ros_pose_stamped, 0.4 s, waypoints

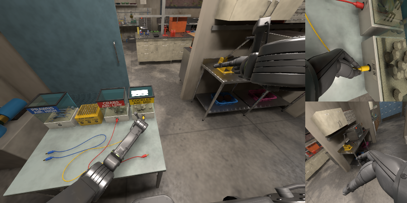R 442 -320 530, 87 16 -46, 13 -99 -10, 81, tips 13 -10 103, 18 89 104, 3 90 105, -11 90 102, -24 88 86. L 613 -3 39, 76 -49 -42, 0 -64 76, 0, tips 11 -32 105, 16 -45 106, 5 -37 55, -8 -34 50, -18 -33 45. Base. Camera 131 -12 683, 73 -9 -68, -13 -99 0
right_pose: {position: {x: 0.4422, y: -0.3202, z: 0.5304}, orientation: {x: -0.855, y: -0.031, z: -0.512, w: 0.078}}
right_gripper: {position: 0.0806}
right_thumb: {thumb_x: 0.0125, thumb_y: -0.0104, thumb_z: 0.1033}
right_index: {index_x: 0.0178, index_y: 0.0890, index_z: 0.1043}
right_middle: {middle_x: 0.0033, middle_y: 0.0896, middle_z: 0.1053}
right_ring: {ring_x: -0.0106, ring_y: 0.0899, ring_z: 0.1022}
right_little: {little_x: -0.0236, little_y: 0.0879, little_z: 0.0858}
left_pose: {position: {x: 0.6134, y: -0.0035, z: 0.0394}, orientation: {x: 0.823, y: 0.178, z: 0.381, w: 0.382}}
left_gripper: {position: 0.0000}
left_thumb: {thumb_x: 0.0112, thumb_y: -0.0324, thumb_z: 0.1047}
left_index: {index_x: 0.0156, index_y: -0.0451, index_z: 0.1062}
left_middle: {middle_x: 0.0053, middle_y: -0.0367, middle_z: 0.0546}
left_ring: {ring_x: -0.0081, ring_y: -0.0335, ring_z: 0.0499}
left_little: {little_x: -0.0180, little_y: -0.0333, little_z: 0.0450}
base: {forward: 0.0000, left: 0.0000, turn_left: 0.000}

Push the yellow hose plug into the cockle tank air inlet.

right_pose: {position: {x: 0.4438, y: -0.3203, z: 0.5299}, orientation: {x: -0.856, y: -0.031, z: -0.511, w: 0.077}}
left_pose: {position: {x: 0.6284, y: -0.0049, z: 0.0428}, orientation: {x: 0.821, y: 0.176, z: 0.384, w: 0.384}}
left_thumb: {thumb_x: 0.0138, thumb_y: -0.0470, thumb_z: 0.0998}
left_index: {index_x: 0.0165, index_y: -0.0293, index_z: 0.1001}
left_middle: {middle_x: 0.0053, middle_y: -0.0377, middle_z: 0.0526}
left_ring: {ring_x: -0.0081, ring_y: -0.0345, ring_z: 0.0479}
left_little: {little_x: -0.0180, little_y: -0.0343, little_z: 0.0434}
